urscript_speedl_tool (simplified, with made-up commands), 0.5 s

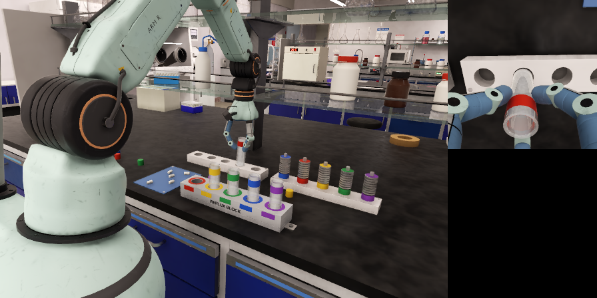R 63 292 928, 0 100 1, -42 -1 91, 24, tips 0 -20 145, 17 10 145, -17 10 145. Base. Camera 1205, 1 31 95, 100 -2 0

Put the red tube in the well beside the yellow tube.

speedl(in_tool([0.106, -0.054, -0.131, 0.00, 0.00, 0.00]), a=5)
rq_move(240)
set_thumb([0.000, 0.008, -0.005])
set_index([-0.010, -0.005, -0.007])
set_middle([0.009, -0.006, -0.007])
set_base([0.000, 0.000, 0.000])
